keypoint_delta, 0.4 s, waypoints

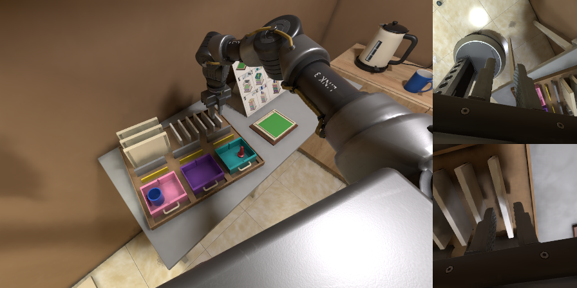R -1 575 602, 0 100 0, 84 0 54, 24. L -496 296 80, 0 100 0, 9 0 100, 26. Base. Camera 643, 0 79 61, 100 0 0

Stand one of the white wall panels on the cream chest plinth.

R500522500500500500500500500 L500500500 B500500500
